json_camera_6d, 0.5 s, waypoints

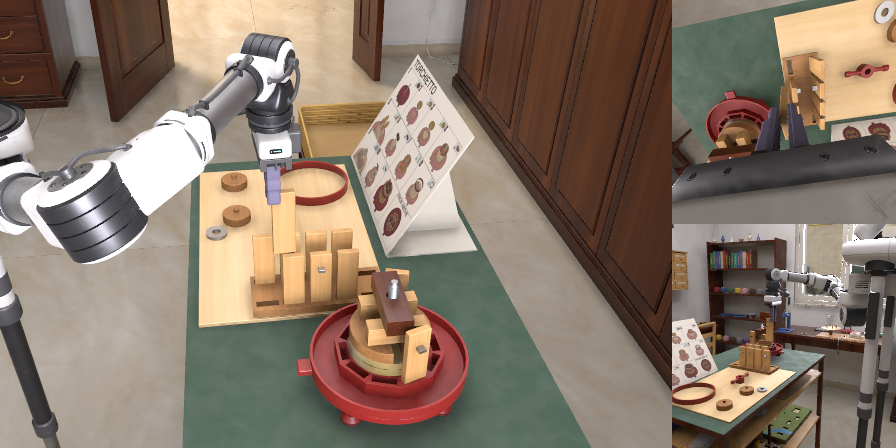R -100 -48 1118, -2 82 57, -22 -56 80, 11. Base. Camera 858, 2 -83 -56
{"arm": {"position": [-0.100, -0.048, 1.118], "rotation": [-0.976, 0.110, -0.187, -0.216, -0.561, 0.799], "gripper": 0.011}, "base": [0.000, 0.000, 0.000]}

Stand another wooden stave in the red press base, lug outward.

{"arm": {"position": [0.025, 0.035, 1.094], "rotation": [-0.895, 0.235, -0.378, -0.445, -0.509, 0.737], "gripper": 0.000}, "base": [0.000, 0.000, 0.000]}
